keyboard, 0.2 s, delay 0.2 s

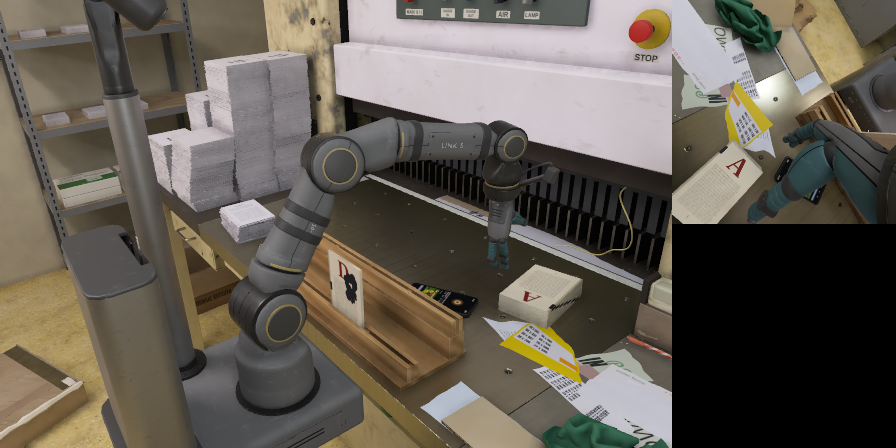R 311 499 934, 45 77 45, -54 64 -55, 81, tips 13 -10 103, 18 86 105, 4 90 105. Base. Camera 1565, -3 42 91, 100 6 0

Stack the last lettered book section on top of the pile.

> f1
